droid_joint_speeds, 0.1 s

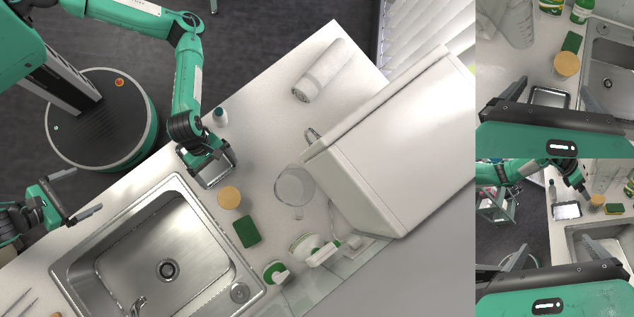R joints 60 20 -38 105 -95 87 -24, 566 17 266, 2 75 -66, 100 2 5, 110. L joints 50 42 -37 98 -140 84 37, 731 325 138, 61 1 -79, 6 -100 3, 110. Torso joints 689. Camera 847 305 1162, -11 9 -99, 62 79 0

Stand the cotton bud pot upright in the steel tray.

[0.00, 0.00, 0.00, 0.01, 0.00, 0.00, 0.01, 0.00, 0.13, -0.28, -0.13, -0.39, -0.08, -0.05, -0.07, 0.00, 0.000]
